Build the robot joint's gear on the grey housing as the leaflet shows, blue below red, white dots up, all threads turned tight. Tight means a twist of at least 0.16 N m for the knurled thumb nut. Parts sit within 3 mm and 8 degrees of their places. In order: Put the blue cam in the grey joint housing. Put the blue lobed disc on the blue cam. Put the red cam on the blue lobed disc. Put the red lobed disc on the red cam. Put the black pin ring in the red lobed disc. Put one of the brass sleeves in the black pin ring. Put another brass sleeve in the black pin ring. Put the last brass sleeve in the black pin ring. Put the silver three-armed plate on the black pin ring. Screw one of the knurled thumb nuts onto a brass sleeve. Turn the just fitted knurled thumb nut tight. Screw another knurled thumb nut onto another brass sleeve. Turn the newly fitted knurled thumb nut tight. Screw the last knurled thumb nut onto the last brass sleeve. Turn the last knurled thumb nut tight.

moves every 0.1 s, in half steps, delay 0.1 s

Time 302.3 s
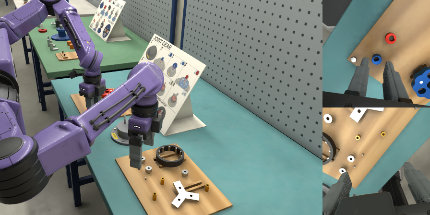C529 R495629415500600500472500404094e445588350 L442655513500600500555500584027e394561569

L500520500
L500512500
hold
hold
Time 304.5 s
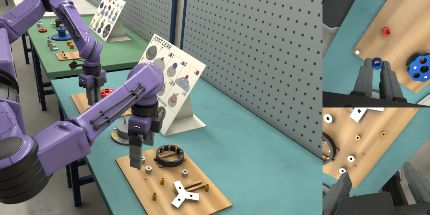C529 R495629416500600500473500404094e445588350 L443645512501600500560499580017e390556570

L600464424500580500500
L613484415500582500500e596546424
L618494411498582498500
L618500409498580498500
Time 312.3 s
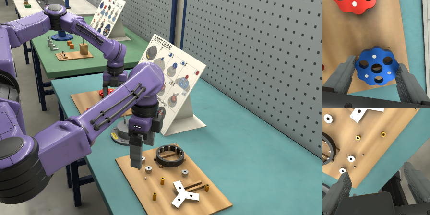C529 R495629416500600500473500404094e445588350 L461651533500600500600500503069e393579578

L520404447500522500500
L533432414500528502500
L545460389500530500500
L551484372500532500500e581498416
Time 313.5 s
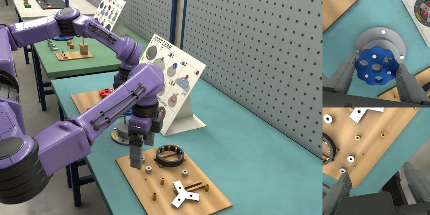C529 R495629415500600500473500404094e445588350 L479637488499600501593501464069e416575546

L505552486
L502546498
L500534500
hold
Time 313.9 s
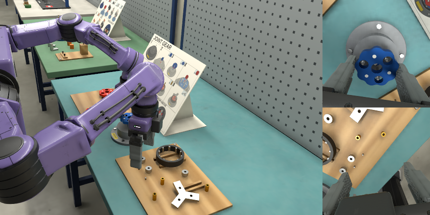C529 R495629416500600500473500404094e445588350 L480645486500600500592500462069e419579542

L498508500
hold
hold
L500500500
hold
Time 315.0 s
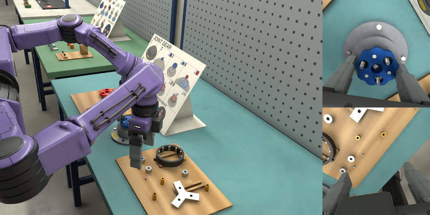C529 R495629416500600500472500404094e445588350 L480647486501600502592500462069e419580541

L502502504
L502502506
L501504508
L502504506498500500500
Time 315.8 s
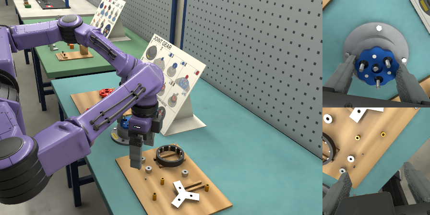C529 R495629415500600500472500404094e445588350 L480649486501600503592500462069e419581542

hold
L500498500498500502500
hold
hold
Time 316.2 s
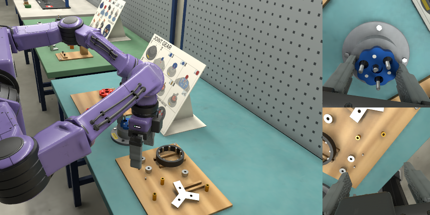C529 R495629416500600500472500404094e445588350 L480650486500600500592500462069e419582542

hold
L498502498
L498506498
hold
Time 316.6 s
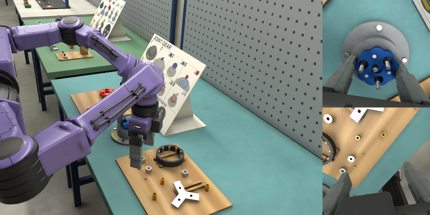C529 R495629416500600500473500404094e445588350 L480650486500600500592500462069e419582542

L498506500500500500510
L498504500500500500507
hold
hold
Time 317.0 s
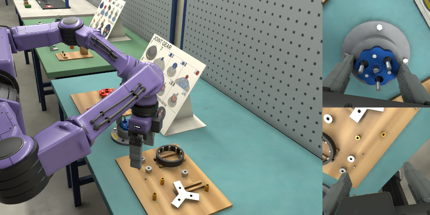C529 R495629415500600500473500404094e445588350 L479651486500600500592500462076e419583542

L500498500
L500480500
L500460500
L498432502
L494418505500498500492e489458507
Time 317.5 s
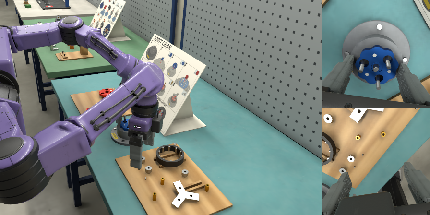C529 R495629415500600500472500404094e445588350 L479649486500600500592500462076e419582542

L470424524500484500500e477452534
L444446544500468500490e463452563
L416476565500454500500e447452590
L399498580500444500490e433456603
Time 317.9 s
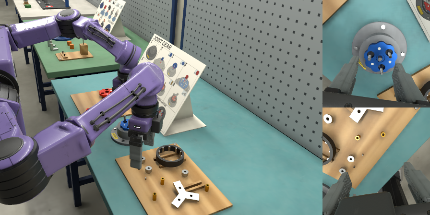C529 R495629415500600500472500404094e445588350 L477638488500600500594500467059e416575546

L389510587500438500500e423460604
L384516591500436502491e414464601
L382518591500436502500e408470595
L382522591500436504491e402474590
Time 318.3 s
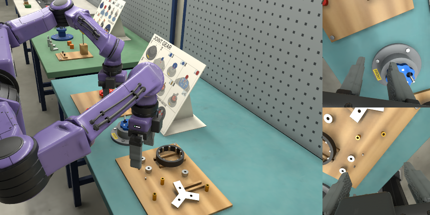C529 R495629416500600500473500404094e445588350 L464638498501600500600499492040e406568561

L384524589500436502500e399480582
L389530583500436502497e400488574
L408540571500444502500
L427552554500456502500
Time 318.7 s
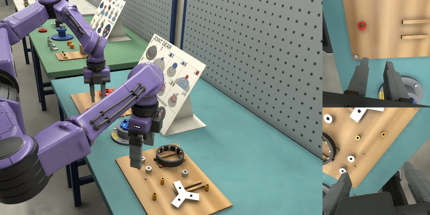C529 R495629416500600500473500404094e445588350 L445641513501600500596499528028e391565575

L451560536500468502500
L470560522500478502500
L483544511
hold
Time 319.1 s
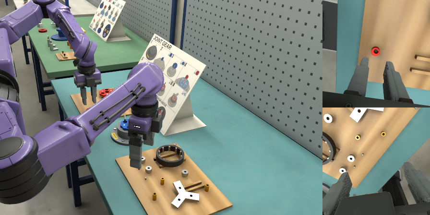C529 R495629416500600500472500404094e445588350 L435649520501600500588500547028e383567580

hold
hold
hold
hold
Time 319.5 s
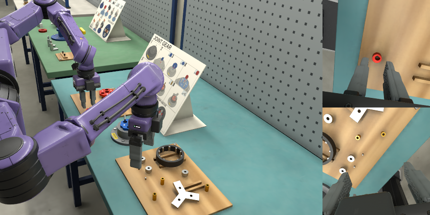C529 R495629415500600500473500404094e445588350 L434652521500600500587500550028e383568581

L500510500500504500500
L502520498500508500500
L502530498500510500500e512522503
L502534500e512526503
L500528500
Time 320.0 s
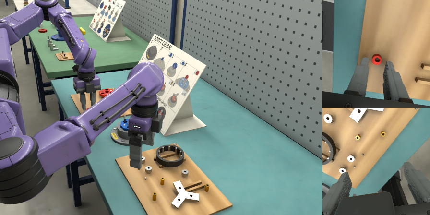C529 R495629415500600500473500404094e445588350 L435655521500600500588500547028e384569581

L500520500
L500512500
hold
L500502500
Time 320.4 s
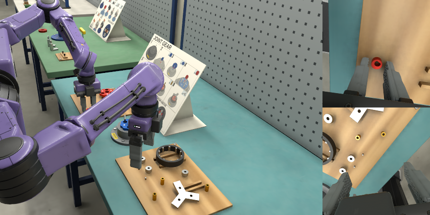C529 R495629416500600500473500404094e445588350 L435658521500600500589500546028e385572581

L500500500500500500485
hold
L500500500500500500493
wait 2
L500500500500500500504
hold
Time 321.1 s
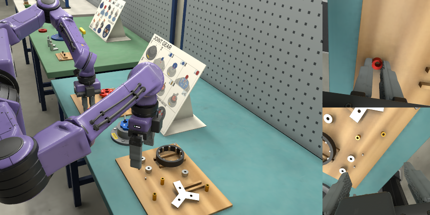C529 R495629415500600500473500404094e445588350 L435659521500600500589500546017e386572581

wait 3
L498482500
L498464500500502500500
L500432500500520500500
L500408498500544500500e474468502
L509396493500570500500e482474499
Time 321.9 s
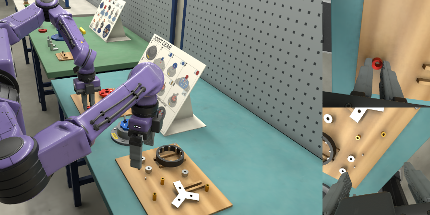C529 R495629416500600500473500404094e445588350 L435656521500600500589500545017e384570581

L519400484500588500500e496480494
L534422475500598502500e523496486
L547448466502602500500e544508477
L556474456502604500500e563524471
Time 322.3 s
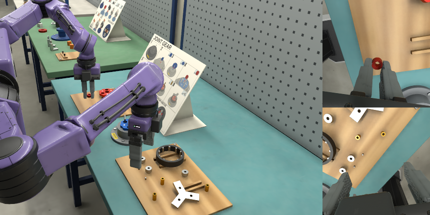C529 R495629416500600500473500404094e445588350 L436641520500600500599500513017e382566580

L564488451500606500500
L569496445500606500500
L571498446498606500500
L571500444498606498500e570544453
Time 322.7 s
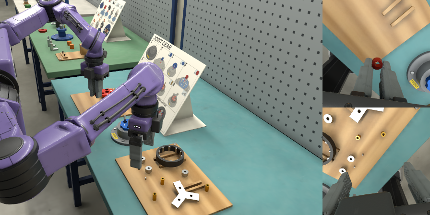C529 R495629416500600500472500404094e445588350 L446636512499600500589501454017e392570576

L571500444498606498500e568550451
L571502444498606498500
L571502444500606498500
L571502444500606498500
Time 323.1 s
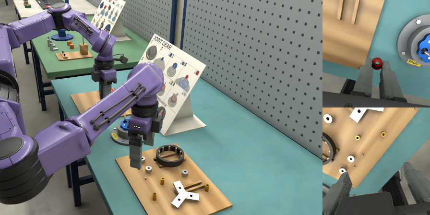C529 R495629415500600500472500404094e445588350 L456636504499600500551500414017e403576568

L571500444500606498500e555546434
L573500444498606498500e554554430
L571502446498606498500e548552430
L568508449500600498500e544548425
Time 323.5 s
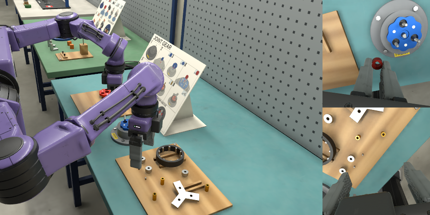C529 R495629415500600500472500404094e445588350 L467636496499600500499500400017e412582558

L560514455500592498500e538546429
L543528467500566498500
L526540480
L513542493
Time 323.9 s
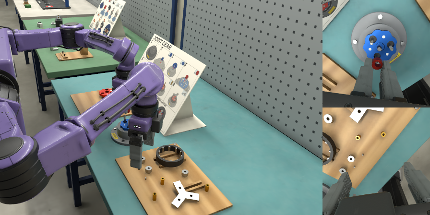C529 R495629415500600500473500404094e445588350 L476637489499600500456500410017e418589548

L504534498
L502522500
hold
hold
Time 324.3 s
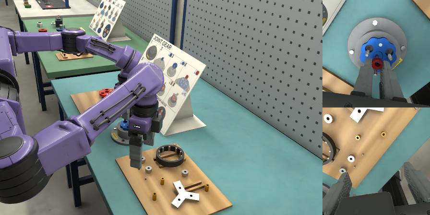C529 R495629416500600500473500404094e445587350 L478643487500600500446500416017e418593546

hold
hold
L498504502
L498506502
L498512502
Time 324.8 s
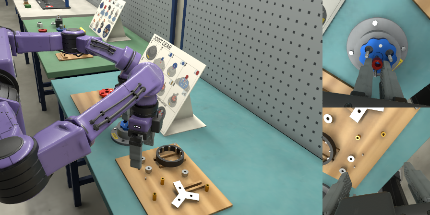C529 R495629416500600500473500404094e445588350 L478644487500600500446500416017e418594547

L498514502
L498518502
L500520500
L500516500
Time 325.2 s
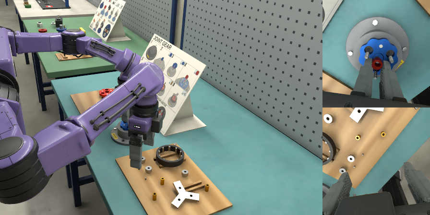C529 R495629415500600500473500404094e445587350 L478646488500600500446500416017e418595547

hold
hold
hold
hold
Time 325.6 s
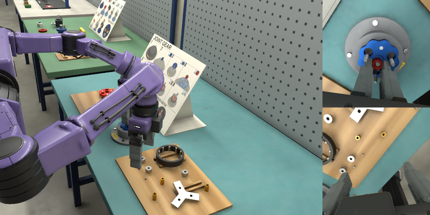C529 R495629415500600500473500404094e445587350 L478648488500600500446500416017e418596547

L498500500500500500510
L498500500500500500508
hold
hold
L500490500
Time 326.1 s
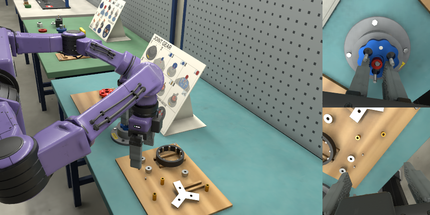C529 R495629415500600500473500404094e445587350 L478648488500600500446500416025e418596547

L500470500e500492500
L498446506500498500500
L495424516500496500500
L482428543500486500510
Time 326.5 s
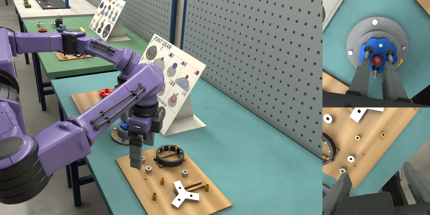C529 R495629415500600500472500404094e445588350 L478645488500600500446500416025e418594547

L468450578500472500500
L453478609500460502516e448476596
L445498630500452502500e433490611
L443508640500450502509e421496612
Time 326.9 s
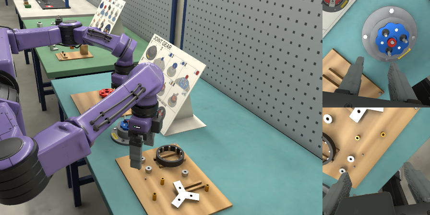C529 R495629415500600500472500404094e445588350 L474636496501600500455500411043e414588555

L440512642500448502500e413498607
L438514641500448502508e406500601
L438512641500448502500e398500594
L438512641500448502508e399502582
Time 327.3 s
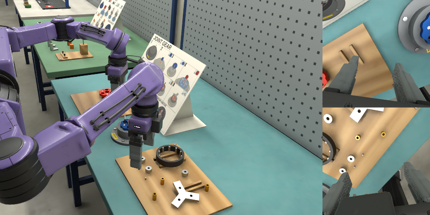C529 R495629416500600500472500404094e445588350 L466637517501600500480500402060e402588572

L438514641502448502500e392502575
L438514641502448502509e392504566
L440516642502448502500e391508557
L445522630500452502504
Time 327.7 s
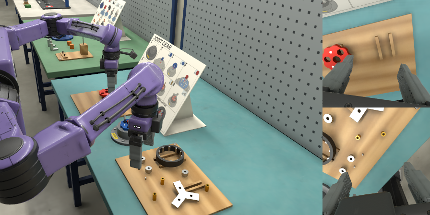C529 R495629416500600500472500404094e445588350 L456639540501600500510500400077e386588584

L451536612500456502500
L463548585500464502500
L475558556502472500500
L485552533502480500500
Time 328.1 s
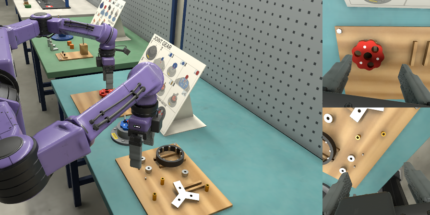C529 R495629416500600500473500404094e445588350 L449644557500600499532499405081e373590590

hold
hold
L498506502
hold
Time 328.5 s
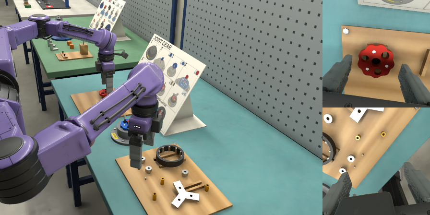C529 R495629416500600500472500404094e445588350 L447650560500600500538500407081e370592591

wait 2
L500510498
L498520498
L498530496
L498534498
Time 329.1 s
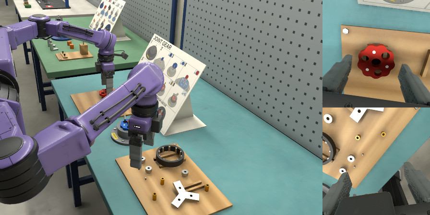C529 R495629416500600500473500404094e445588350 L447651560500600500538500407081e370593591

L498528498
L500520500
L500512500
hold
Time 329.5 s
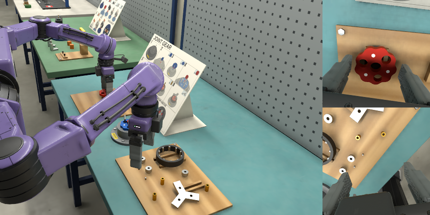C529 R495629416500600500473500404094e445588350 L447655559500600500538500407081e370594591

hold
L500500500500500500482
hold
hold
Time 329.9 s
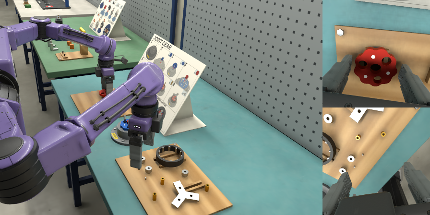C529 R495629416500600500473500404094e445588350 L447656559500600500538500407075e370594591

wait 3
L500484500500500500490
L500464500500498500500e500492500
L500432500500492500500e498480502
L500408494500484500500
